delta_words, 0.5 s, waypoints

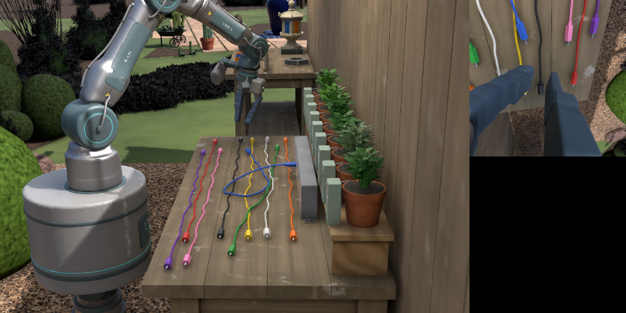R 2 508 1937, -20 98 7, -92 -21 34, 22. Base. Camera 610, -1 31 95, 100 3 0

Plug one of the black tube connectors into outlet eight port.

R left 8 down 30 away 87 ccw 18 tipleft 1 B500500500
